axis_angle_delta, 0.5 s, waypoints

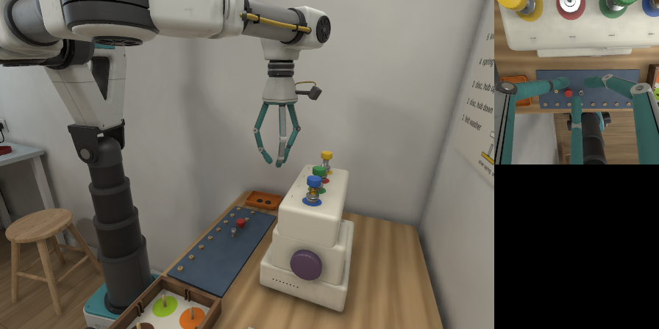R 555 -44 267, 1 0 -100, -69 -73 -1, 24, tips 0 -19 199, 15 9 200, -16 9 199. Base. Camera 615 -671 500, -20 91 -36, 98 22 1

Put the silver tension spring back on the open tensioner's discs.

position: -10.9 1.0 -17.0; rotation: 0.01 0.13 -0.99 2.9; gripper: 2.4; index: 0.0 0.0 0.0; middle: 0.1 0.1 0.0
base: 0.0 0.0 0.0
